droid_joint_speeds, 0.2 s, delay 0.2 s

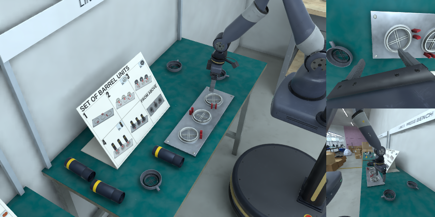R joints -14 43 101 5 31 -10, 463 113 71, 7 7 -100, -34 94 4, 98. Torso joints 544. Base. Camera 1 1272 1069, 39 -61 -69, -84 -54 -1

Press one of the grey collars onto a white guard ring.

[0.49, 0.10, -0.19, -0.16, 0.22, 0.18, 0.11, 0.000, 0.000, 0.000, 0.00]
